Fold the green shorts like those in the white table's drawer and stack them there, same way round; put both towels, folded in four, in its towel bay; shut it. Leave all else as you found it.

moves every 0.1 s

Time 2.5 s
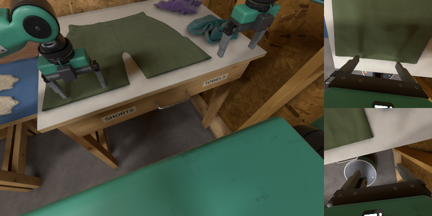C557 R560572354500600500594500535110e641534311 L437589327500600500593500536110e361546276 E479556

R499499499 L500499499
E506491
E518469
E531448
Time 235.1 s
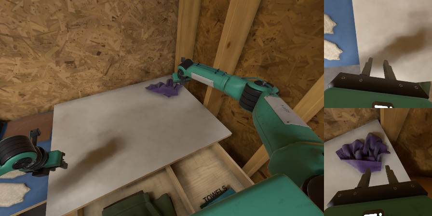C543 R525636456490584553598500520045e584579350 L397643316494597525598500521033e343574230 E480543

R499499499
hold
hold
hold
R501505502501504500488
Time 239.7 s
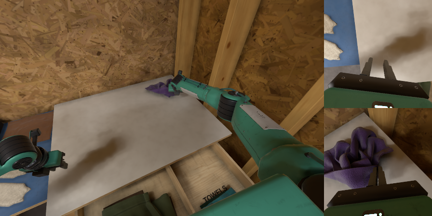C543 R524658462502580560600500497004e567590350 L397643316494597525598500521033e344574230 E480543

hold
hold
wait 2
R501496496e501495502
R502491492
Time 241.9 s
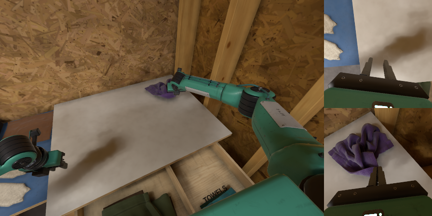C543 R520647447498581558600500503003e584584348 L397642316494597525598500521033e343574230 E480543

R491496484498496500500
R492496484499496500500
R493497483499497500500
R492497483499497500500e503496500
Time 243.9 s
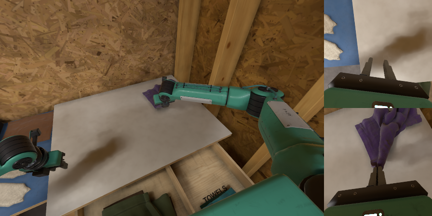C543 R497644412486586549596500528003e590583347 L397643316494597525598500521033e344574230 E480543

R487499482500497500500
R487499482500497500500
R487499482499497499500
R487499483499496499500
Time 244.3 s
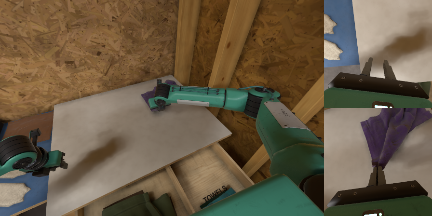C543 R491644404485587547595499532003e588584347 L397643316494597525598500521033e344575230 E480543

R488499483499497500500
R487499482499497500500
R487499482499497500500e492499503
R487500483499497500500
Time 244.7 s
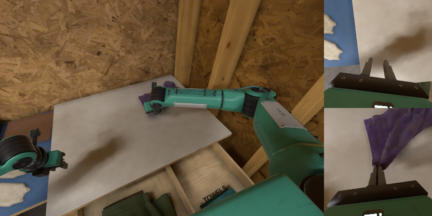C543 R486644397482587545593500537003e586584348 L397642316494597525598500521033e344574230 E480543

R487499483499497500500
R488499482499497500500
R487498482499496500500
R487499482
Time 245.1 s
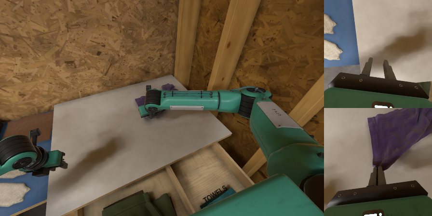C543 R480643389480588543591500541003e582585349 L397642316494597525598500521033e344574230 E480543

R488499483499497500500
R488499484499497500500
R493499490500498500500
hold
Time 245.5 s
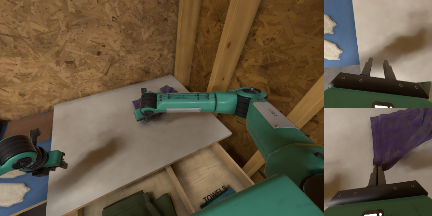C543 R476643384479588542590500544003e580586349 L397642316494597525598500521033e344574230 E480543

R501500499
hold
R501499499
hold
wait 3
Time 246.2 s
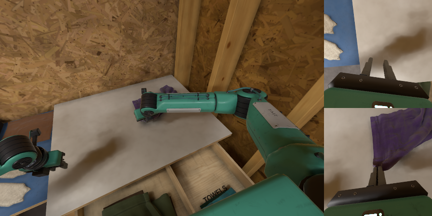C543 R476644384479588542590500544003e579586349 L397642316494597525598500521033e344574230 E480543

B498504497
B494515486
R501498498 B489529471
B485541460
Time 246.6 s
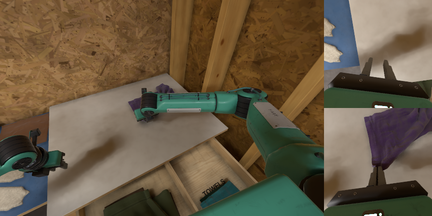C543 R475644383479588542590500544003e578586351 L397642315494597525598501521033e344574228 E480543

B483548455
B483548455
B485542460
B489531470
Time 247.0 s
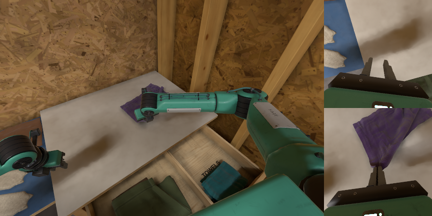C543 R476643384479588542590500544003e581586352 L397643317494597525598500521033e346575231 E480543

R503501502 B494516483
hold
hold
hold
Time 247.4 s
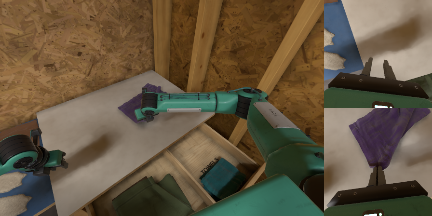C543 R476644384479588542590500544003e579586349 L397642316494597525598501521033e343575230 E480543

hold
hold
hold
hold
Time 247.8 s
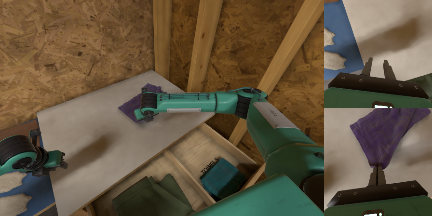C543 R476643384479588542590500544003e580586349 L397642316494597525598500521033e344574230 E480543

hold
E503500
E520503
E548507
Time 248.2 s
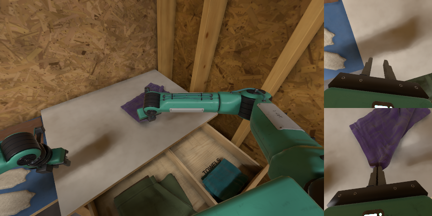C544 R483643385481588543591500540003e585586346 L401642321495597525599500517033e344574237 E482543

E577511
E592513
E584512
E557509
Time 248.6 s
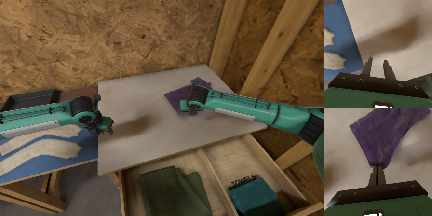C547 R539642382498588547600500505003e620585308 L440641351505597525598500481033e357573293 E503546

hold
hold
hold
hold
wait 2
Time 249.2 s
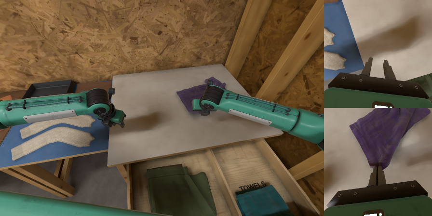C547 R549642379501588547600500499003e625585301 L448641355506597525597500474033e361573303 E507547

R494500492500498500500
R487500485499497500500
R484501482498496500500
R485501482498496500500
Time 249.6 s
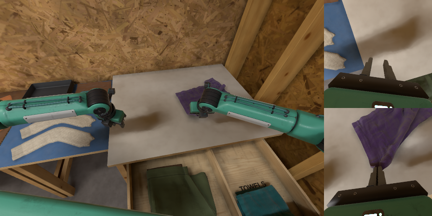C547 R544643374499589546600500503003e624586301 L448641355506597525597500474033e361573303 E507547

R485501482499496500500
R485501482499496500500
R485501482499496500500
R485500483499496500500e495500504
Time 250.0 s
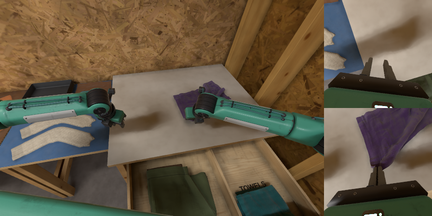C547 R537643366496590544600500509003e623587301 L448641355506597525597500474033e361573303 E507547

R485500483498497500500
R485501483498497500500
R485502482498496500500
R486501482499496500500
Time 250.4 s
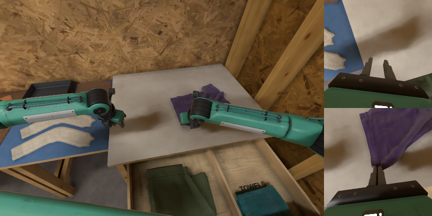C547 R531644359494591541599500514003e621588303 L448641355506597525597500474033e361573303 E507547

R486501482499496500500
R485501483499496500500
R485501483498496500500
R485501483498496500500e492501505
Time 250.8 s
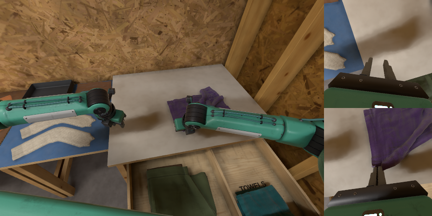C547 R524645352492592539598500520003e618590304 L448641355506597525597500474033e361573303 E507547

R485501482499496500500e492501505
R485500482499496500500e492502505
R486501482499496500500
R487501484499497500500
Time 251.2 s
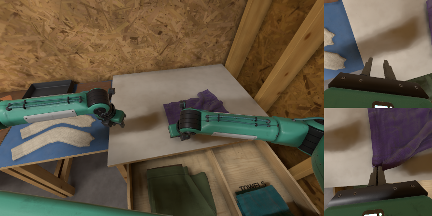C547 R517646344490592537596500526003e614591306 L448641355506597525597500474033e361573303 E507547

R492500490499498500500
hold
hold
hold
R501499499
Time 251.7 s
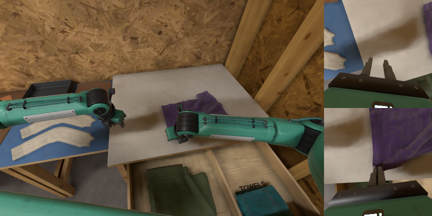C547 R515646342489593536596500528003e613592307 L448641355506597525597500474033e361573303 E507547

L502499501500499500507
L512499510501496500500
L523500520502493500500
L528500525502492500500
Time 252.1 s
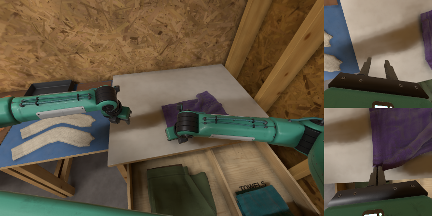C547 R515646342490593536596500528003e613592307 L454641361504596527598501482040e366575308 E507547

L528500525502492500500
L528499524502492500500
L527500524502492500500
L527500525502492500500e531503523
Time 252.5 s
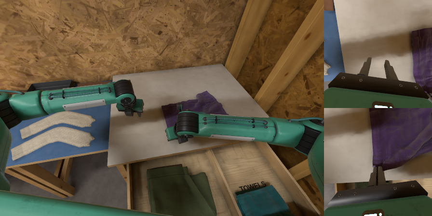C547 R515646342490593536596500528003e613592307 L466642373501596529600501494040e379579319 E507547

L527500525502492500500
L527499525502492500500
L527499524502492500500
L527499524502491500500
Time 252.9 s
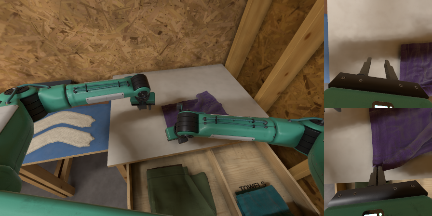C547 R515646342489593536596500528003e612592307 L478642384497595531600501507040e393580328 E507547

L527500525502491500500
L527500525502492499500
L526501523502493499500e535502512
L521505516502495500500e529501509
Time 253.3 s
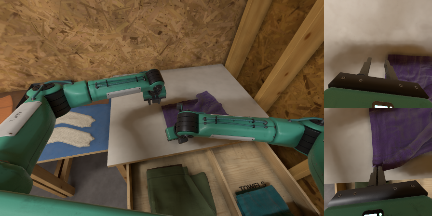C547 R515646342489593536596500528003e612592307 L489643395494594533598500519040e409582334 E507547

L517509509
L516512506
L515512506
L515512506
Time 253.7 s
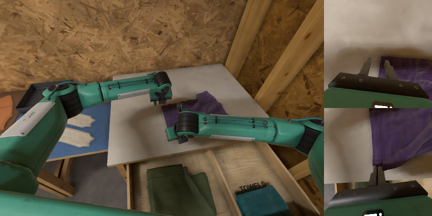C547 R515646342489593536596500528003e612592307 L496649399493594533598500520040e418584336 E507547

L516512506
L516513506
L514512505
L509506503
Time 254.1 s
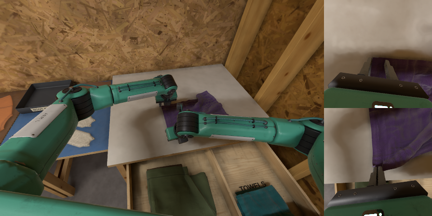C547 R515646342489593536596500528003e612592307 L502654402493594533598500520040e426587336 E507547

hold
hold
hold
L499499499
hold
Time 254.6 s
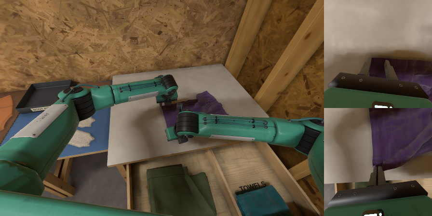C547 R515646342489593536596500528003e612592307 L503654402493594534598500520040e427588336 E507547

L499499499
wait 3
L498503499
L497506499
L497508499
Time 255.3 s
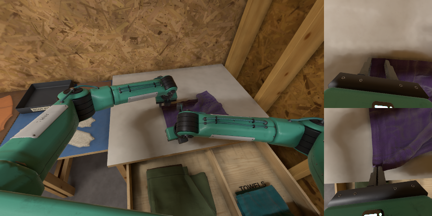C547 R515646342489593536596500528003e612592307 L502656402493594534598500520040e427588336 E507547

L498508499
L498508499
L498507499
L498504499
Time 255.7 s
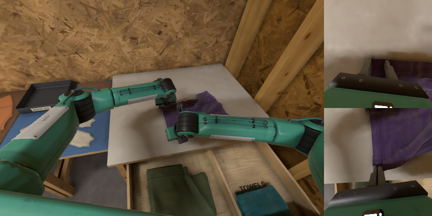C547 R515646342489593536596500528003e612592307 L501659402493594534598500520040e427590336 E507547

hold
hold
L500503499500500501490
L501503500
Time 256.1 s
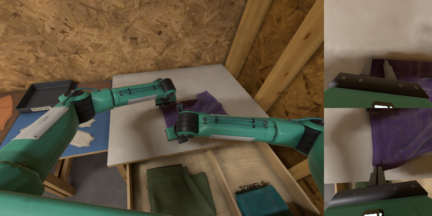C547 R515646342489593536596500528003e612592307 L502659403494594534598499520030e427590336 E507547

L501503500
hold
hold
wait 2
L501503500499500500490
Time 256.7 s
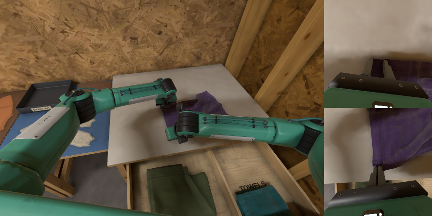C547 R515646342489593536596500528003e612592307 L502659403494594534598500520028e428590336 E507547

L502503500
L500503499500500501500
L500503499e504498501
hold
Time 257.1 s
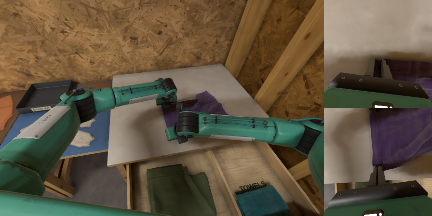C547 R515646342489593536596500528003e612592307 L503659403493594534598500519020e428590336 E507547

hold
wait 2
L501503499500500500492
L502503500
hold
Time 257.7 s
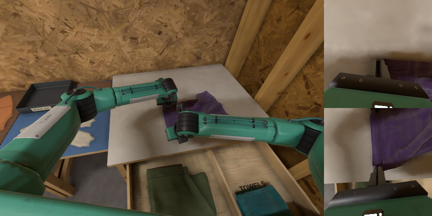C547 R515646342489593536596500528003e612592307 L503659403494594534598500519012e429589336 E507547

L500503499
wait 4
L501503499500500500494
L501503499500500500494
L502503499499500500495
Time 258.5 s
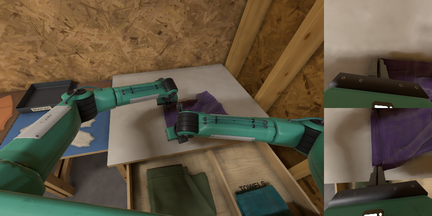C547 R515646342489593536596500528003e612592307 L504659403494594534598499519006e429589336 E507547

hold
L501503499500500501500
hold
L500504499500500500490
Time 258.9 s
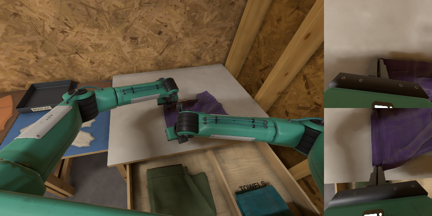C547 R515646342489593536596500528003e612592307 L504659403493594534598500520005e430589337 E507547

hold
hold
hold
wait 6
R500497500 L498496499
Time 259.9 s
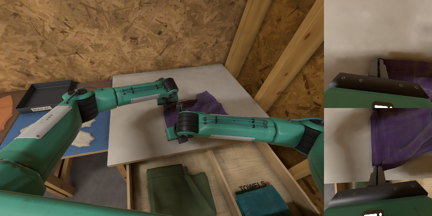C547 R515646342489593536596500528003e612592307 L504659403493594534598500520004e430589337 E507547

R500495501 L498488500
R499494501 L498482500
R499493500 L499480499
R500493499 L499480500
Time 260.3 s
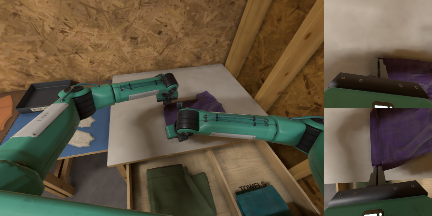C547 R515643343489593536596500528003e612591307 L504652403493594534598500520004e428587337 E507547

R500494500 L499480500
R500494501 L498481500
R500494501 L498481500e500489503
R500494500 L499481500
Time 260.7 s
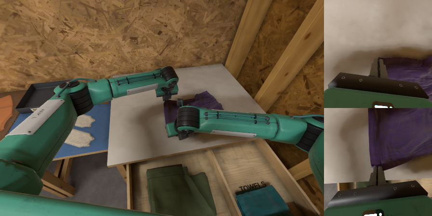C547 R515641343489593536596500528003e612589308 L503643403493594534598500520004e427583338 E507547

R500491500 L499480500
R499481500 L498474500501500501500
R497470500501500500500 L497467499
R497465499502500500500e499482507 L497464498501500500500
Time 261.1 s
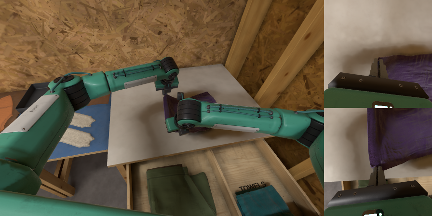C547 R514632343489592537596500528003e612586309 L502631404493594535598500520004e425578339 E507547

R497464499e499481507 L496464499502500500500
R497465498501500501500e499482506 L496465498502500501500
R496465498501500501500 L497464499e497481502
R497465499501500500500 L498465499501500501500e499481502
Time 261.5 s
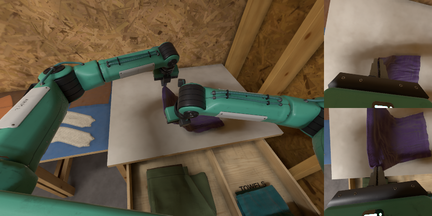C547 R513616343488592539596500528003e611577312 L501616403493593537598500520004e423569340 E507547

R497464499502500500500 L497465499502500501500e498483501
R497465499 L497465498e499484501
R496465499501500500500 L496464498502500500500e499485501
R493467498501500501500 L493467498e496486500
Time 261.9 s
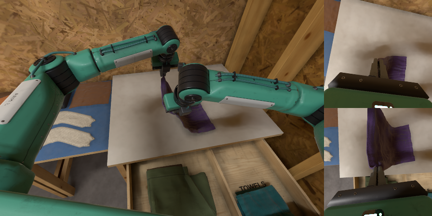C547 R511601343488591540596500528003e609569315 L499601403492592539598500520004e421562340 E507547

R490469497 L490469498501500501500
R489471497501500500500 L489471497501500501500
R489471497502500500500 L489470497
R489470497 L488471497502500500500
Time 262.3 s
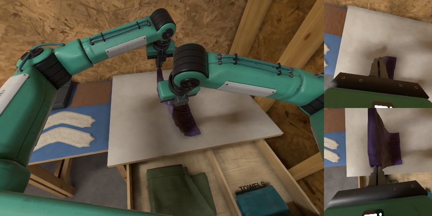C547 R507588342487590542596500528003e605562318 L495588402492591541598500520004e418556340 E507547

R489470497501500500500 L489470496
R489471497 L489470496501500501500e495484498
R489471497501501501500 L489470497501500501500e496482498
R489470497502500501500e489477503 L489470497502500501500
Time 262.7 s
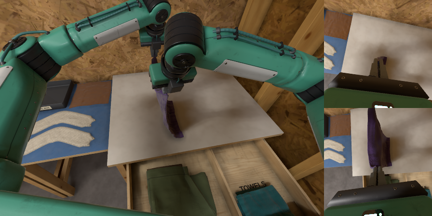C547 R502575341487589543596501528003e598553321 L490574401492590543598500519004e414549338 E507547

R490470497502500500500e492465500 L489470497
R489470496e493465499 L489470497
R489471496501500501500 L489472496501500500500
R488476497 L488476496
